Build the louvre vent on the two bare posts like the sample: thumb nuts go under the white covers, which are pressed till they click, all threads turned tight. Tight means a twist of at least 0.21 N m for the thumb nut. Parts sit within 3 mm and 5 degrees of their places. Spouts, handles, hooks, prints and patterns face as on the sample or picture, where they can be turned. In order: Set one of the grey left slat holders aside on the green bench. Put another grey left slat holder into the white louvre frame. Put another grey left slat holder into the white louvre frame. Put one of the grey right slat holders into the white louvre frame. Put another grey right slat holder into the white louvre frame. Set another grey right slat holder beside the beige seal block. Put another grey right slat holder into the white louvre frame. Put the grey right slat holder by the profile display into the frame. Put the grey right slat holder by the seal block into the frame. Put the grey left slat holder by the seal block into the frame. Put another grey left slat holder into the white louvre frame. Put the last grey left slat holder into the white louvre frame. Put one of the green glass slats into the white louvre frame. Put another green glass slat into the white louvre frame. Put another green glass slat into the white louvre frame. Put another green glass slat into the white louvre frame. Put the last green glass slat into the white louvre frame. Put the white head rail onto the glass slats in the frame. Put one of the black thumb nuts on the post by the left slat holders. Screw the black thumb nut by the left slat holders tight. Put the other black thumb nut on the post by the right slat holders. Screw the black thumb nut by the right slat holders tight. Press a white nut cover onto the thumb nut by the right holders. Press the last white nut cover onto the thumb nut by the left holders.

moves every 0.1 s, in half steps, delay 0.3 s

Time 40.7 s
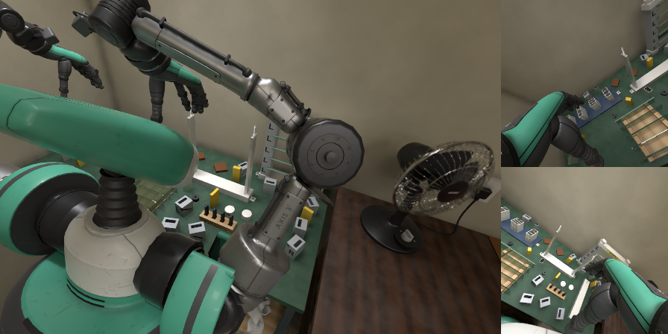C538 R461566370500600500539500592096t515488623i521606624m504606625r487607622l472604602e527550325 L378582430499600500461499408096t515512623i521394624m504394625r487393622l472396602e326590361

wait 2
Ri501500500r500489501l500498501
Ri502500500m501500500r500458494l502476507
Ri502500500m502500500r502437467l506446496
Rm502500500r503449447l507439468
Rr502477457l505461455
Rl501488464
Rr500500496l500500486
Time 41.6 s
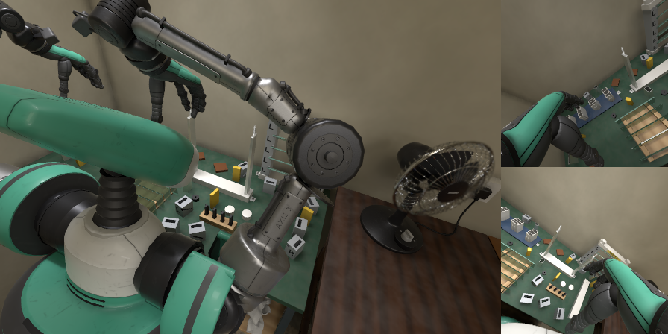C538 R461566371500600500539500592096t515488623i523605624m505606625r488563614l474577609e527550325 L378582430499600500461499408096t515512623i521394624m504394625r487393622l472396602e326590361

Ri501498501r500500495l500501494
R509516514501506504500t500506501i500491501m500494500
R520540538503516510500t500511501i500486501m500488500
R534558555505526515500t500511501i500488500m500488500
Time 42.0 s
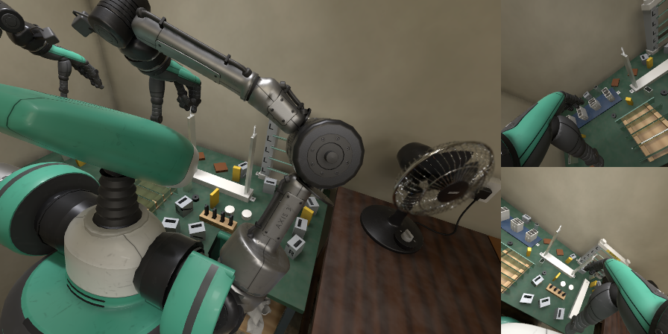C538 R461566371500600500539500592096t515488623i523606624m506606625r490540571l478538563e527550325 L378582430499600500461499408096t515512623i521394624m504394625r487393622l472396602e326590361

R545564559505530517500t500512500i500491500m500488500
R557564558508530519500t500506500i500496500m500495500
R566562553508530519500t500506500i500497500m500495500e552536492
R572560549509530516500t500505500l501500499
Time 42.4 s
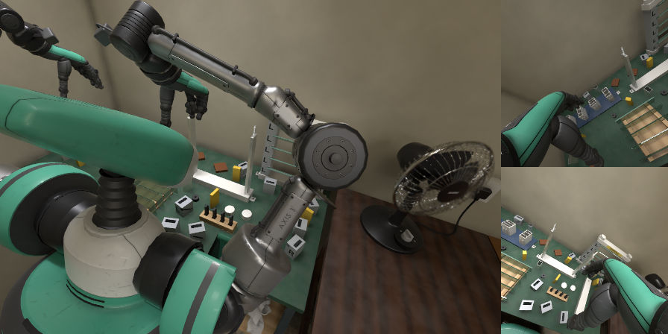C538 R465573377494600502549501587081t515498624i523592626m506596625r490540567l478539560e532553326 L377582430499600500461499408096t515512623i521394624m504394625r487393622l472396602e326590361

R572558549510530514500t500516500i500493500m500493499r500501498l501501498
R572558549510530514500t500503500i500499500m500498500r500501500l501500500
R572560549513528515500t500497500i500501500
R572560549513528515500r500500501l500500501
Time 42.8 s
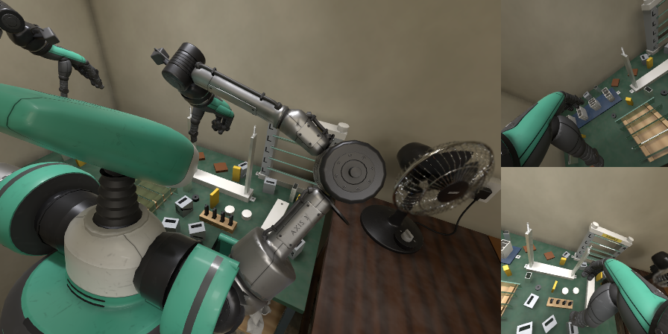C538 R478586390482598510567504574067t515506624i523587626m506589625r490540566l478539560e542561326 L378582430499600500461499408096t515512623i521394624m504394625r487393622l472396602e326590361

R571558547514530512500e531536486
R571560547514530510500e527532487
R569562546516530510500e527536492
R565566543516530510500e524540497
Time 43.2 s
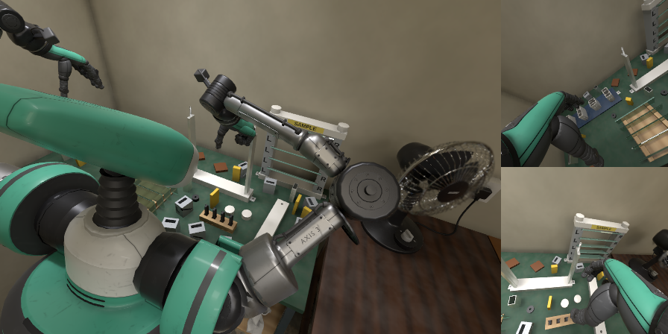C538 R493599401475594523580507559063t515508624i523586626m506586625r490540566l479539560e552571324 L378582430499600500461499408096t515512623i521394624m504394625r487393622l472396602e326590361

R564572539517530509500e520540498
R560576538519530509500e518534497
R557578535519530507500
R551584530518530505500 L499498498
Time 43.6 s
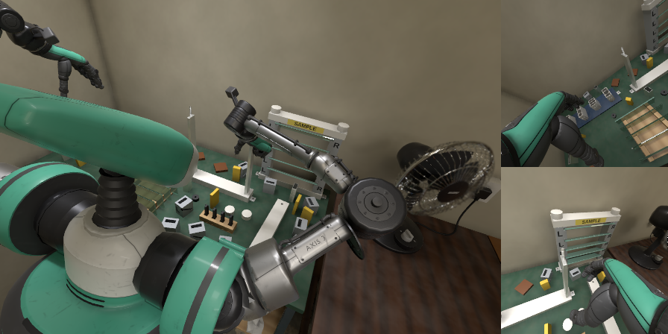C538 R508612412474588539591509541065t515507624i523587626m506586625r490540566l479539560e557579322 L378582430499600500461499408096t515512623i521394624m504394625r487393622l472396602e326590361

R548588527518528505500
R545592524520528504500
R541594523520530502500e500538527
R536596520520528502500e497548532
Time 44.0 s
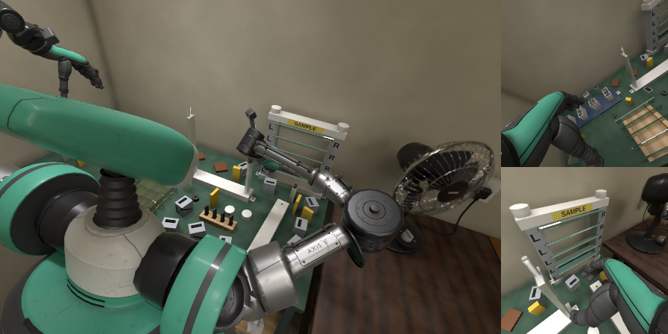C538 R521629420480581556597510521065t515507624i523587626m506586625r490540566l479539560e560587323 L378582430499600500461499408096t515512623i521394624m504394625r487393622l472396602e326590361

R532596517519528500500e503578529
R531588513516526499500e501590525
R524572511514520498500e497584518
R515546508510514499500e498562507
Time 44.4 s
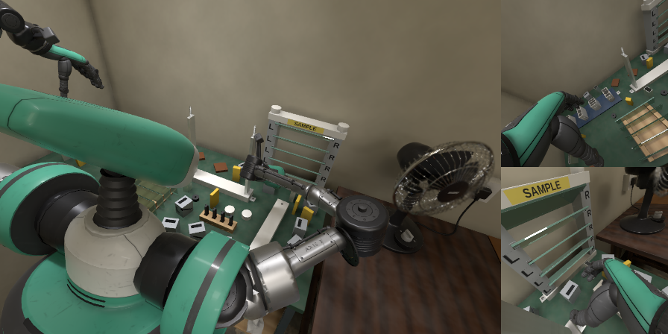C538 R530649426491571570599511502065t515507624i523587626m506586625r490540566l479539560e561597328 L378582430499600500461499408096t515512623i521394624m504394625r487393622l472396602e326590361

R507518502e498532501
hold
hold
R499502504t500501500m500499500
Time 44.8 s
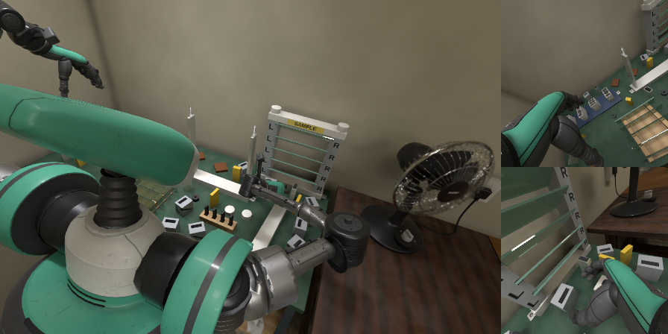C538 R536664429502564577599511488065t515507624i523587626m506586625r490540566l479539560e561614332 L378582430499600500461499408096t515512623i521394624m504394625r487393622l472396602e326590361

R500514527t500503500i500499500e490522516
R501526550502500499500t500508500i500497500m500496500r500500498l500500498e481546527
R501534556t500502500i500499500m500499500r500500499l500500499e476556530
R501534552t500498500l501500500e475554527
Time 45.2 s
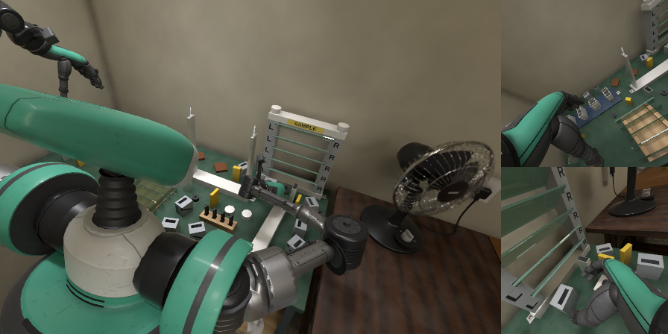C538 R536665430503563577599511487065t515507624i523587626m506586625r490540566l479539560e561615332 L378582430499600500461499408096t515512623i521394624m504394625r487393622l472396602e326590361

R501532546r500500501l500500501e475548522
R501528537l500500501e476540518
R500516521e484524509
R500504506
